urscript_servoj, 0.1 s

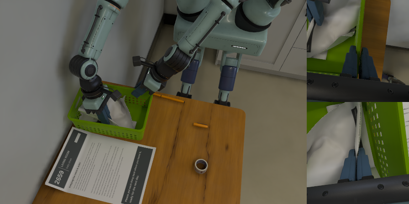R joints 16 49 -7 64 7 51 64, 496 -328 29, 14 25 -96, 99 -4 14, 6. L joints -43 60 -15 81 42 28 86, 380 -249 73, 6 -57 -82, -100 -1 -7, 11. Torso joints 286. Camera 978 -51 845, -59 -14 -80, -24 97 2
servoj([0.2786, 0.8536, -0.1200, 1.1156, 0.1299, 0.8850, 1.1101]) # right
rq_move(238) # right
servoj([-0.7578, 1.0480, -0.2554, 1.4196, 0.7397, 0.4800, 1.5077]) # left
rq_move(226) # left
set_torso([0.286])

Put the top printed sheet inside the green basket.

servoj([0.2745, 0.8663, -0.1192, 1.0897, 0.1207, 0.8973, 1.0968]) # right
rq_move(236) # right
servoj([-0.7503, 1.0520, -0.2528, 1.4073, 0.7355, 0.4991, 1.5036]) # left
rq_move(255) # left
